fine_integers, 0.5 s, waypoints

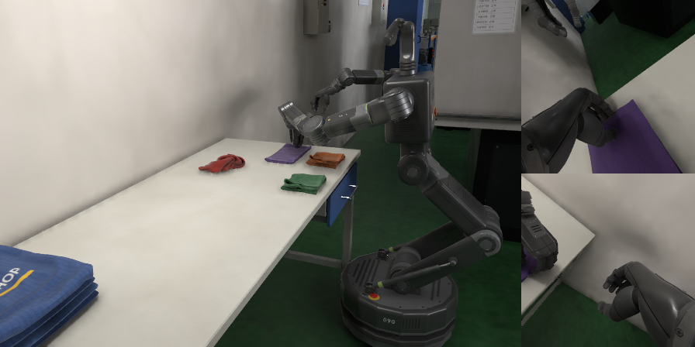R 492 -322 957, 17 0 -98, 98 0 17, 26, tips 15 26 124, 21 67 126, 4 67 126, -13 68 121, -27 70 109. L 539 -131 819, 0 -1 -100, 1 100 -1, 24, tips 15 -26 125, 21 -65 126, 4 -65 126, -13 -66 122, -28 -68 109. Base. Camera -152 1843 1405, 39 -86 -33, -91 -41 -3
49162,-32195,95733,21331,21297,1894,2600,1520,2634,12436,2084,6722,12560,414,6746,12560,-1280,6755,12113,-2749,6992,10938,53897,-13116,81894,105,31408,-87,2387,1515,-2649,12474,2086,-6538,12565,406,-6533,12584,-1276,-6579,12204,-2800,-6809,10927,0,0,0

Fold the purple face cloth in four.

49182,-32199,95737,21332,21298,1898,2603,1532,2604,12362,2072,6749,12488,417,6754,12557,-1282,6748,12116,-2741,6977,10937,53885,-12151,81584,106,31430,-88,449,1527,-3677,12377,2088,-5383,12488,405,-5445,12495,-1277,-5464,12112,-2708,-5768,10928,1,1,0
